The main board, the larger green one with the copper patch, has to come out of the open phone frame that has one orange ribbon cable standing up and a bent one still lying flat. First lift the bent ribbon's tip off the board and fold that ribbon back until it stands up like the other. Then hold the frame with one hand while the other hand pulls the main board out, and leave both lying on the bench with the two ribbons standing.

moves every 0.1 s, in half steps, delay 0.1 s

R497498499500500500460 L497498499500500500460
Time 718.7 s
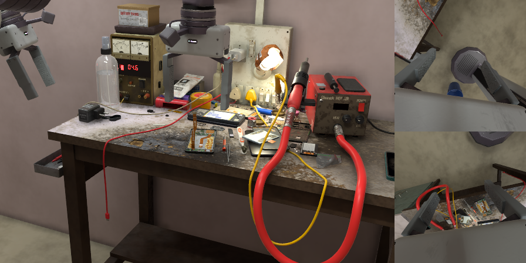C522 R501567455500600500408500539104e506461405 L416572489537593497497498400104e370454521

R498498507502492499460 L505498502499500498460
R500496517506478498460 L516496509500500496460
R504496533509460496460 L530496518500500494460
R506494549512446493460 L544492526499500492460
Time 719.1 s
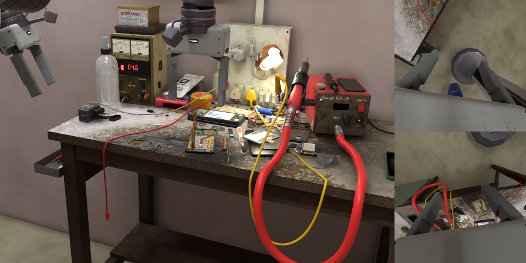C522 R501567458501600503403500526079e507461405 L419572491539592497497498400082e369455523

R508494561515432490460 L557490532500502489460
R509492569517422487460 L565490537501502487460
R509492574518416485460 L569490540501502485460e493524522
R509492574516416481464 L571488540499502485460
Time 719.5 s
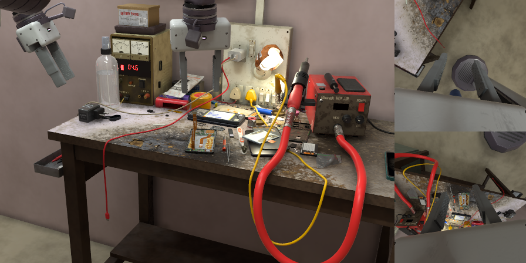C522 R503566472504599515403507476043e508462409 L432570499546589497496498400046e367459527

R509492574514416480500 L571486540499502485460
R509490574512416476500 L571486540501500485463
R510490573512416474500 L569488540501500485500
R510490573509416473500 L571488540501500485500e509530514
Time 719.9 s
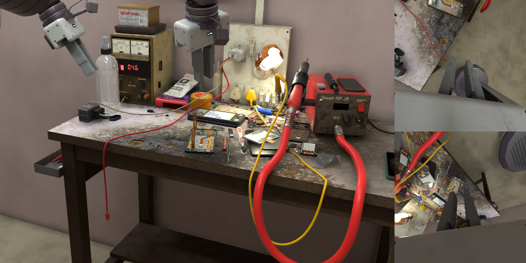C522 R506565487507596526435524428016e509462416 L447568507554584496495498400010e367464531

R510492571506418472500 L568488538499502485500e511528511
R508490572508420469500 L570486538499502485500
R507490570508420469500 L569486540499502485500
R507490570505420468500 L571486540501500485500
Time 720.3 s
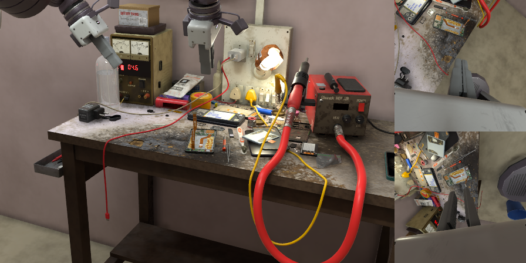C522 R508563501508593535488535407016e508461425 L461566515562579494494498400000e369470533

R507492570503422467500 L568488538501500485500
R507492570502422465500 L568488538501502485500
R509492569501422463500e494506552 L568486538499502485500
R509490569499422464500e496512551 L569486540501502485500
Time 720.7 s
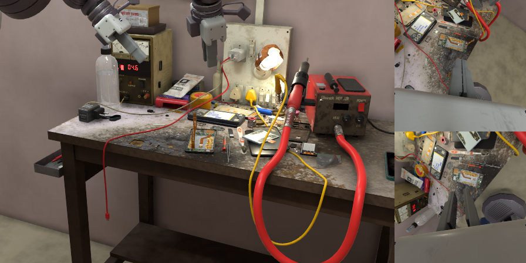C522 R510562516509591540545532417016e506460435 L475564523569572494492498400000e373477534

R509490569499422462500e499520549 L570486538501500485500
R509492569499422462500e498520550 L568486538501500485500
R508492566497426463500e498524550 L569484540499500485500
R505492558495432465500e491516550 L569486540499502485500
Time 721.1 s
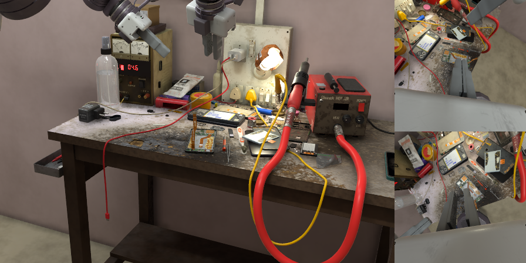C522 R513561529510590544587514452016e505464444 L490561531575565493491499400000e379484534

R504492550495442470500e491514544 L565486537500502487500
R503494542497454475500e494516536 L560486533501500487500
R502496529498466484500 L549488528502500489500
R501496519498476488500 L540490521500500489500
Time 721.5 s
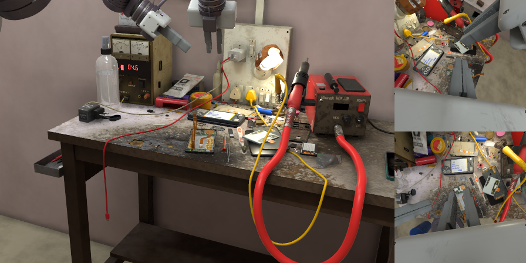C522 R514560539510589544599497484016e504466451 L503559538580559492490500400000e386492531

R499496509499486492500 L528492517e522542492
R497496503 L519494510500500494500
L509496507
hold
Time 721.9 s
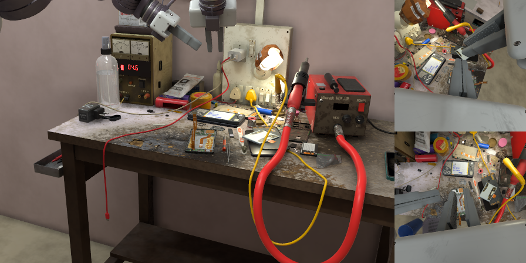C522 R514560540510589544599493491016e503465452 L507559541582556492490500400000e389497530

hold
hold
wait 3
R495496498 L495496498
L492494497
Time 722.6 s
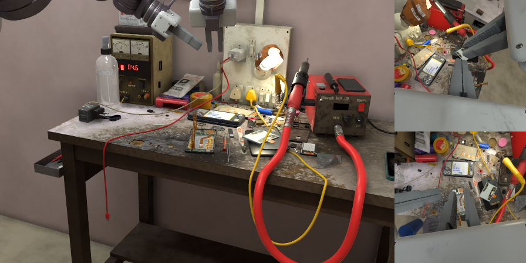C522 R514560540510589545599493490016e503465452 L508558541583556492490500400000e389498530

hold
hold
hold
hold
R497500497 L497502497
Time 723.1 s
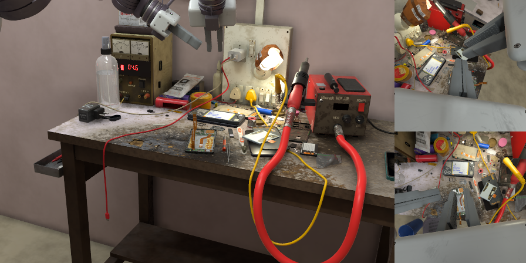C522 R514560540510589545599493490016e503465452 L507558541583556492490500400000e388497530

R497506497e502516506 L497508497e507516495
R497518499e502528506 L497520499e507528495
R497532499e500540506 L497532499e507540495
R498542501e498546507 L497542499e506550498
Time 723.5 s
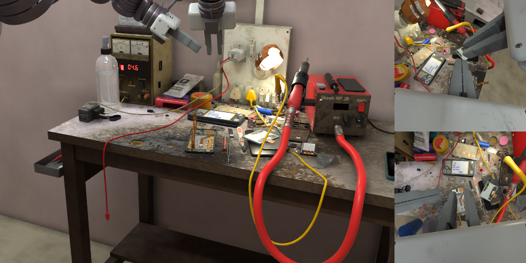C522 R514564540510589544599493490016e503469452 L507562541583556492490500400000e389501530

R497550499e499552509 L497550499e506558498
R497552499e501554508 L496552500e506560498
R497548497e501554508 L496548500e506556498
R497542499e500550506 L497542499e506552498
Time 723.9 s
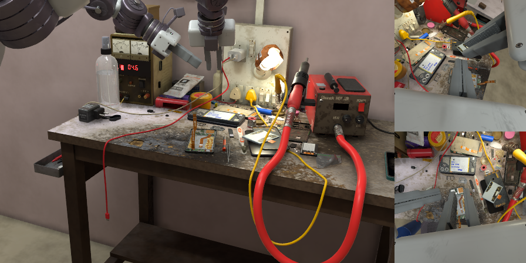C522 R514574540510589544599493490016e503479453 L507573541583556492490500400000e389511530

R497542499e500550506 L497542497e505552496
R497544499e500550506 L497542497e505552496
R497542499e498550507 L496542500e505550496
R497544499e500550506 L496544500e506554498
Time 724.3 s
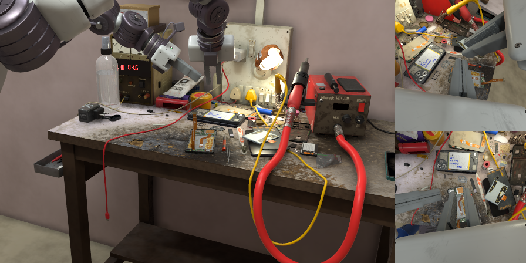C522 R514584540510589544599493490016e503488453 L507582541583556492490500400000e389520530

R497542499e500548506 L497542499e506552498
R497538499e500544504 L497538497e506548498
R497536499e498544505 L497536499e505546496
R497538499e498548505 L497540497e503548497
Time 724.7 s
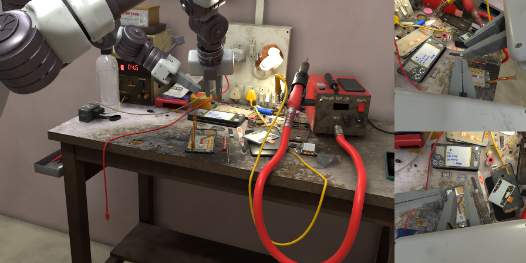C522 R514592540510589545599493490016e503497453 L507590541583556492490500400000e389528530

R497544497e500552506 L496544500e506554498
R497546499e500550506 L497544499e506554498
R497544499e500550506 L497544499e506552498
R497542499e500548506 L497542499e505550496
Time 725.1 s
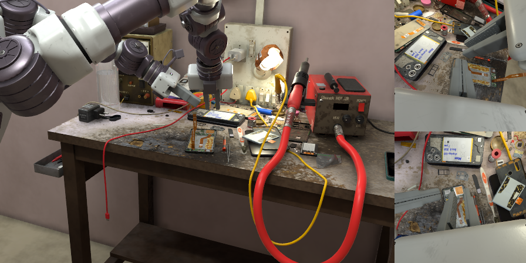C522 R514600540510589544599493490016e503504453 L507598541583556492490500400000e389536530

R497538499e500548504 L497538499e504548499
R497536499e500546504 L497536499e504546499
R497530499e497542503 L497530497e503542497
R497520499e497532503 L497520497e503532497
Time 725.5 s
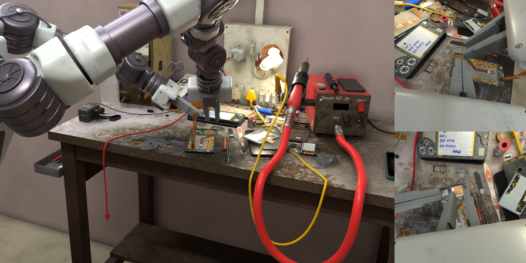C522 R514609540510589544599493490016e503514452 L507607541583556492490500400000e389546530

R497508499 L497508499
hold
hold
hold
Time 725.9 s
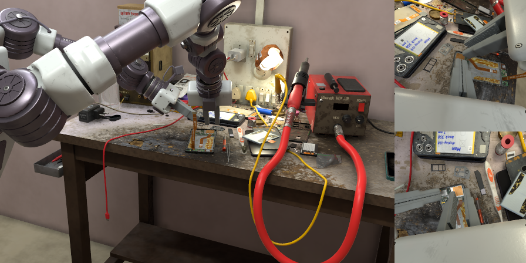C522 R514610540510589545599493490016e503516452 L507608541583556492490500400000e389547530

hold
hold
L495502498
L495512498
L497522499500502500500
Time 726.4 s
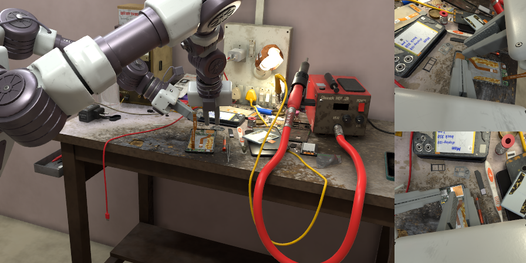C522 R514610540510589545599493490016e503516452 L507609541583556492490500400000e389548530

L497530499
L497528499500502500500
L497526497
L497520499
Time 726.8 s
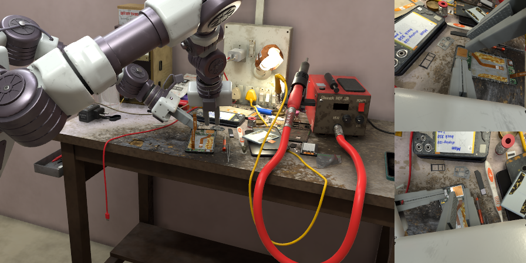C522 R514610540510589544599493490016e503516452 L507615541582556491489500401000e389552530

L497522499
hold
L497524499
hold
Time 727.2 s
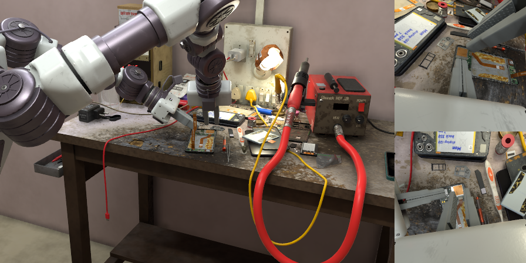C522 R513610540510589545599493490016e503516452 L507615541584554491489500401000e390553530

hold
R497508499
R496516500
R496524500498502501500
R496526500
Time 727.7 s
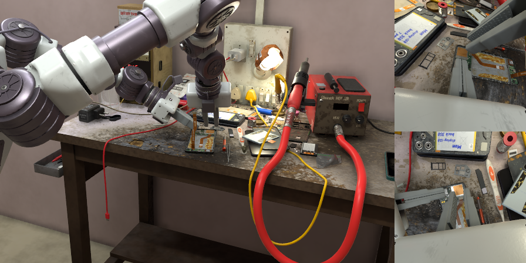C522 R513612539510589545599493490016e503517453 L507615541584554491489500401000e390554530

R497524499500502500500
R498520501
R500514500
R500510500
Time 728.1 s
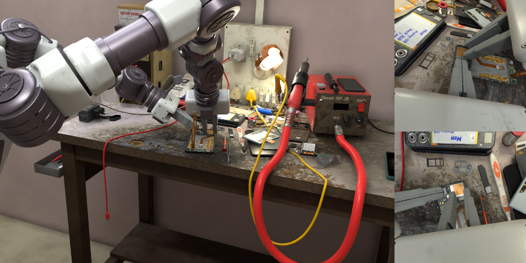C522 R512617539511589544599493489016e504519455 L507615541584554491489500401000e390554530

R500510500
hold
R500510500498500501493
hold
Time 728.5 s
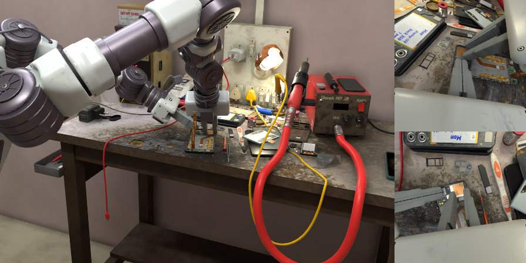C522 R512617539511589545599493489016e504519455 L507615541584554491489501401000e390554530

hold
R498510501
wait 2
R500510500499500503497
hold
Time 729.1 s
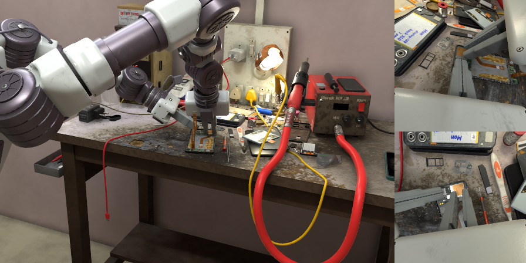C522 R512617539511589544599493489011e504519455 L507615541584554491489500401000e390554530

hold
R500506500500500500500
R500500500
R500496500
R500490500
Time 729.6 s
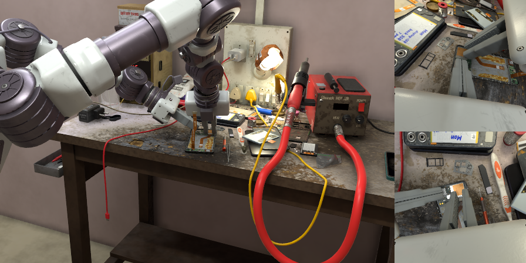C522 R512617539511589544599494489011e504519455 L507615541584554491489500401000e390554530

R500484500
R499478498
R499480498
R499482498
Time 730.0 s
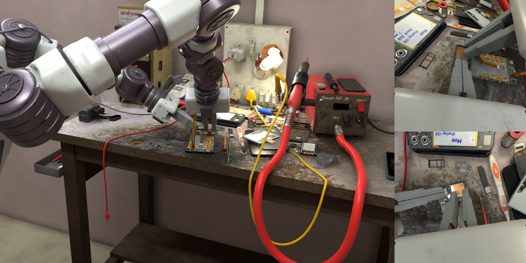C522 R512614539511589544599494489011e503517453 L507615541584554491489500401000e390554530

R499488498
hold
hold
hold
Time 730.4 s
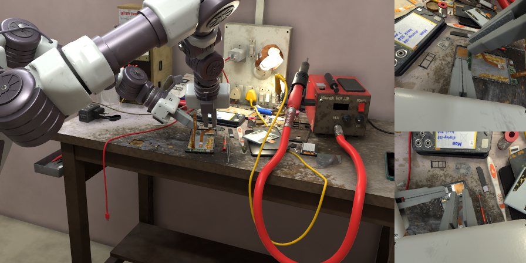C522 R512612539511589544599494489011e503516453 L507615541584554491489500401000e390554530

hold
hold
R501502504
hold
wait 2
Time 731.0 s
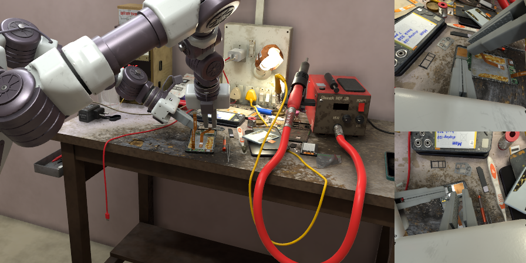C522 R512612539510589544599494489011e503516453 L507615541584554491489500401000e390554530

R501500504500500500506
hold
hold
hold
